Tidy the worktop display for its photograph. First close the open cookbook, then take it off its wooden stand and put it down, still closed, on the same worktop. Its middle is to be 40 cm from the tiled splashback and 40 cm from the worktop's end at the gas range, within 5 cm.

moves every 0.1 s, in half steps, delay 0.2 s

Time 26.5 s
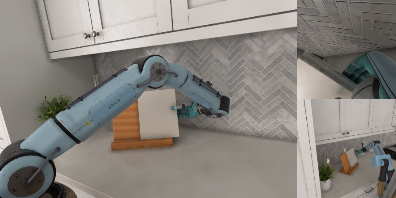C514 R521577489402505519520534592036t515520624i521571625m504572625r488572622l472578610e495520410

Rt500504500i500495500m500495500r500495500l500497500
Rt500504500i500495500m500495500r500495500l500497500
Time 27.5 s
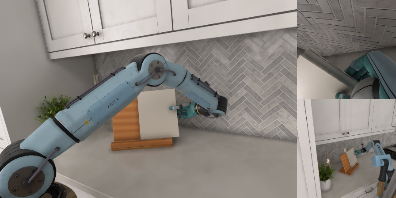C514 R519577490402505519520534592018t515530624i521562625m504563625r488564622l472565610e494518410

R497496500t506541479r501494498l502495499
R497480505t506541479l502496499
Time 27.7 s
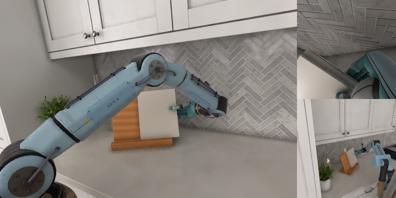C514 R519577489402505519519533592016t515530624i517561625m504561625r487562621l471562610e494518410

R497460510497500500500i504476490l501497499
R497440515
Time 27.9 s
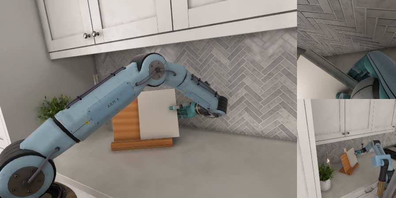C514 R519577489402505519519533592016t515530624i516560625m504561625r487561621l471562610e494518410

R497428518
R497424518
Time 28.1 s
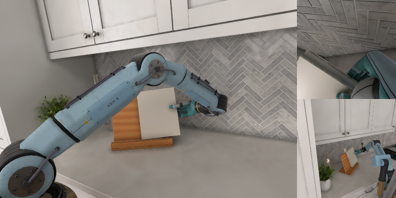C514 R520574490402505519519533592016t514530624i516560625m504561625r488561621l471562609e494518410

R498424513
R500424497e491480496
